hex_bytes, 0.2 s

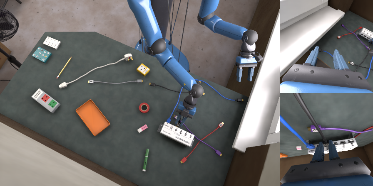R 220 1239 224, -30 74 -60, 90 0 -44, 19. L 567 1117 444, 5 64 -77, -100 0 -6, 49. Base. Camera 2094, 0 95 31, 100 0 0

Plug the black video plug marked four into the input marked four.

7D280282780380B7FEFFF8008008008008008007AB800800800
